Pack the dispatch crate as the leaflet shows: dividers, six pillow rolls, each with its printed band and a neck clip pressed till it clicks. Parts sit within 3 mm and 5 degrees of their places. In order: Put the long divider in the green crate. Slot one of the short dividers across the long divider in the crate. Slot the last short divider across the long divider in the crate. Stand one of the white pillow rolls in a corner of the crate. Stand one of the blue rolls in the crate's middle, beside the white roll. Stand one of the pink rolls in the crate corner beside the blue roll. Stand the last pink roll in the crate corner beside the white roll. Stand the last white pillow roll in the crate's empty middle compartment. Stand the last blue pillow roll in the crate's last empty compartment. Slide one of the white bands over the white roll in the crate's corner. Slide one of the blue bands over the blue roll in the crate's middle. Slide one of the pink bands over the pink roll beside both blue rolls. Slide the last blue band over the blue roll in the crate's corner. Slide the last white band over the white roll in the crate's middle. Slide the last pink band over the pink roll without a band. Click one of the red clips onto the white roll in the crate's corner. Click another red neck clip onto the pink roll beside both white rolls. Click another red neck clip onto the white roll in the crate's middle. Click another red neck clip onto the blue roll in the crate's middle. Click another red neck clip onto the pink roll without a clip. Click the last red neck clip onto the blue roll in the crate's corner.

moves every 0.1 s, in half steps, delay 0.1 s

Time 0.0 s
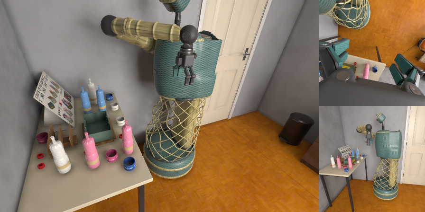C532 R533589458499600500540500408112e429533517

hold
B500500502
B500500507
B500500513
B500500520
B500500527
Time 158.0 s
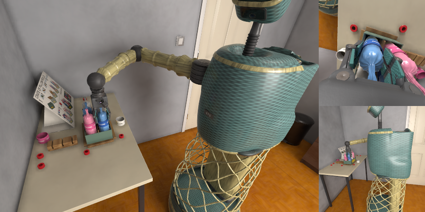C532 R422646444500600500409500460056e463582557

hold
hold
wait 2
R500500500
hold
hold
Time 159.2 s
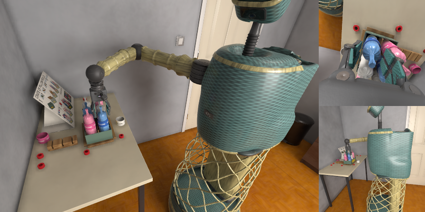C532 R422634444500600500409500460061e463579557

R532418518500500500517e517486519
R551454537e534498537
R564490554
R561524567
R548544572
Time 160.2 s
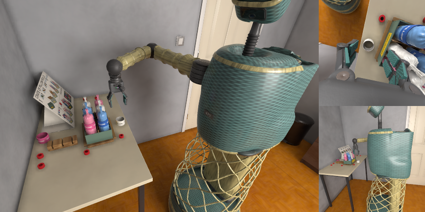C532 R440640474500600500409500459078e489581581

R496594528
R498588514
R501572504
R502550499
R502530499
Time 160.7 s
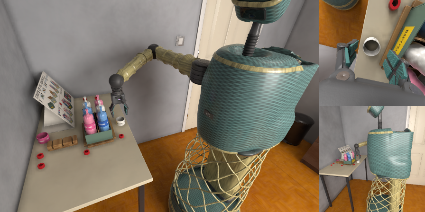C532 R439663479500600500409500459078e493584584

R502512499
hold
R500500497
hold
hold
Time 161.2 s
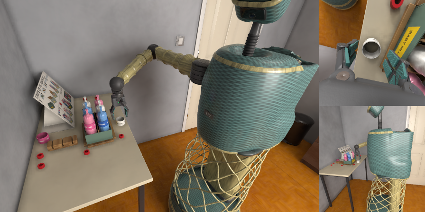C532 R439666479500600500409500459078e493584584

hold
hold
R500498500
R500498503
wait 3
R504516499
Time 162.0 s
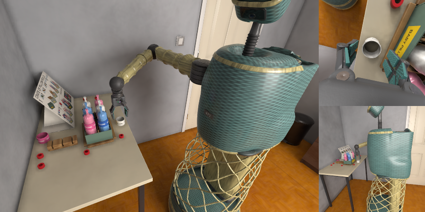C532 R439666479500600500409500459078e493584584

R504532499500500500487
R503532500
R500522500
R502510499
R502502499
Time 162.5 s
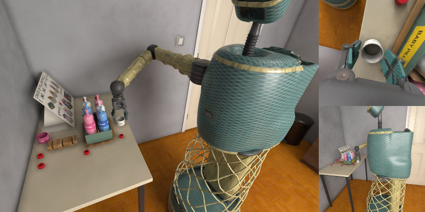C532 R440672480500600500409500459065e492585583

hold
R502498499500500500485
R502498499
hold
hold
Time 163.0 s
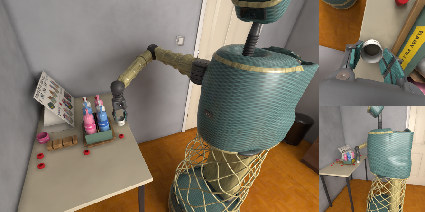C532 R440672479500600500409500459055e492585583

R500500500500500500493
hold
hold
R502470499
R502438499
R502412499
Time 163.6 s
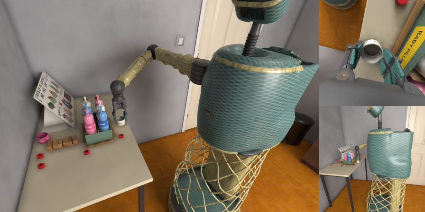C532 R440670480500600500409500459055e492584584

R500396497
R500390497
R499390498
R495390494
R487392487
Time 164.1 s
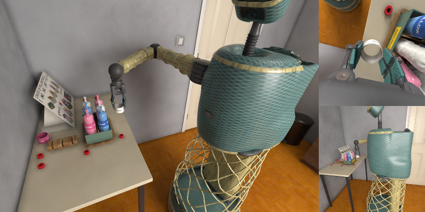C532 R439642479499600499409499459055e496582586

R472398476
R456408463
R440428448e423480446
R428448439e419484436
R428470439e426484436
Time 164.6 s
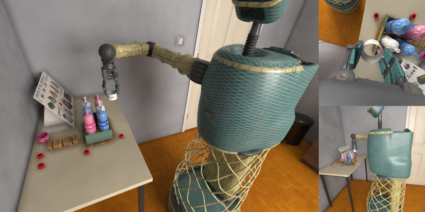C532 R430616471500600500409500459055e483578577

R437482445e440484445
R458496462e462494464
R477508477
R490508490
hold
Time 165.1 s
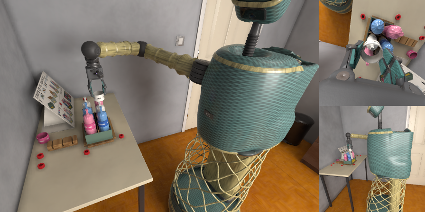C532 R416613459500600500409500460055e470575564

R502500499
hold
hold
R501500502
hold
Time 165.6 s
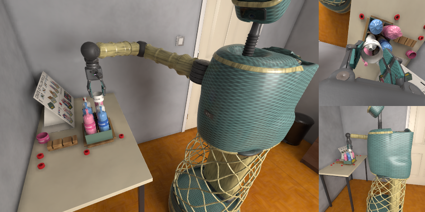C532 R415613459500600500409500459055e469575564

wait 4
R500498497
hold
hold
hold
R499524506
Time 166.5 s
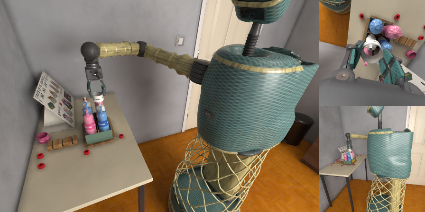C532 R415613459500600500409500459055e469575564

R497548510
R499556508
R500550503
R502542499
R503542498
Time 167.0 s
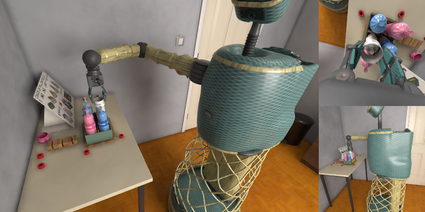C532 R415625461500600500409500459055e471577566

R500552497
R500566497
R502568499
R502558499
R502540499498500501504
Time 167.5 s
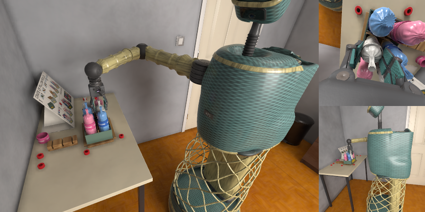C532 R415641461500600500409500459055e471580566

R502526499e500512500
R502512499
hold
hold
hold
hold
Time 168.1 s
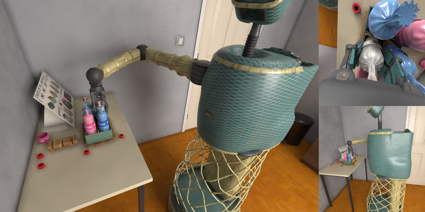C532 R415646460500600500409500459056e471582566

R500506500502500499514
R500506500502500499505
R500504500500500500500
R502498499
hold
hold
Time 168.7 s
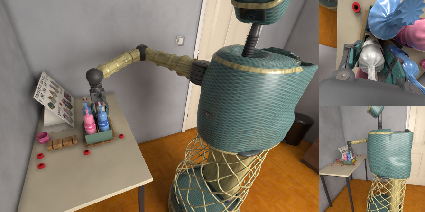C532 R415647461500600500409500459061e471582566

hold
hold
hold
R502490499e500492500
R502478499e500482500
R502464499e500474500
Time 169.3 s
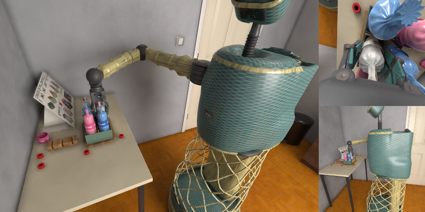C532 R415647461500600500409500459061e471581566

R502464499e500472500
R500470500e497472500
R500470500e500470500
R502464499e500466500
R502464499e500466500
